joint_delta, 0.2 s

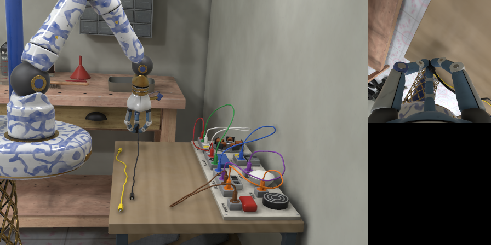R joints -52 27 -10 122 32 32 88, 320 309 74, -9 19 -98, 29 -93 -21, 7, tips 0 -11 145, 10 5 145, -11 6 145. Torso joints 529. Base. Camera 665 -1264 562, -10 96 -27, 99 13 6

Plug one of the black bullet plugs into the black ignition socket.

R454506427408370623564493t500514491i481490487m521490487 B500500500
